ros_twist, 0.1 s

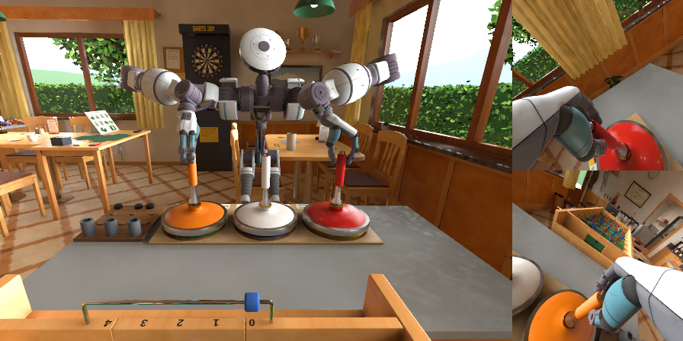R 680 -277 287, 0 -2 -100, 100 5 -1, 31, tips 21 33 153, 30 85 154, 6 84 154. L 685 280 283, 1 0 -100, 0 -100 0, 31, tips 21 -32 153, 30 -84 155, 6 -84 154. Base. Camera 1563 -43 505, -96 1 -29, 1 100 1

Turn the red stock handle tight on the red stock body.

right_twist: {linear: {x: 0.000, y: 0.000, z: 0.000}, angular: {x: 0.01, y: 0.02, z: 0.37}}
right_gripper: {position: 0.025}
right_thumb: {thumb_x: 0.003, thumb_y: 0.021, thumb_z: 0.000}
right_index: {index_x: 0.000, index_y: 0.082, index_z: 0.002}
right_middle: {middle_x: 0.000, middle_y: -0.025, middle_z: 0.000}
left_twist: {linear: {x: 0.000, y: 0.000, z: 0.000}, angular: {x: -0.01, y: 0.04, z: 0.44}}
left_gripper: {position: 0.028}
left_thumb: {thumb_x: 0.001, thumb_y: -0.016, thumb_z: 0.000}
left_index: {index_x: -0.001, index_y: -0.032, index_z: 0.002}
left_middle: {middle_x: 0.000, middle_y: -0.031, middle_z: 0.002}
cmd_vel: {linear: {x: 0.000, y: 0.000}, angular: {z: 0.00}}
